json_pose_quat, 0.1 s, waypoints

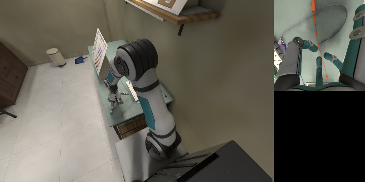R 500 115 53, 0 0 -100, 83 56 0, 26, tips 0 -21 132, 112 -37 129, 12 17 132, -13 17 132, -113 -37 129. Base. Head -25 51. Camera 11 155 780, 57 -27 -78, -42 -91 0
{"arm": {"position": [0.500, 0.115, 0.053], "rotation": [0.000, -0.470, -0.883, 0.000], "gripper": 0.026, "thumb": [0.000, -0.021, 0.132], "index": [0.112, -0.037, 0.129], "middle": [0.012, 0.017, 0.132], "ring": [-0.013, 0.017, 0.132], "little": [-0.113, -0.037, 0.129]}, "base": [0.000, 0.000, 0.000], "head": [-0.438, 0.893]}

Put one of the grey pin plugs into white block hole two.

{"arm": {"position": [0.500, 0.116, 0.053], "gripper": 0.027, "thumb": [0.000, -0.022, 0.133], "middle": [0.012, 0.017, 0.133], "ring": [-0.014, 0.018, 0.133], "little": [-0.114, -0.037, 0.128]}, "base": [0.000, -0.001, 0.001], "head": [-0.434, 0.894]}
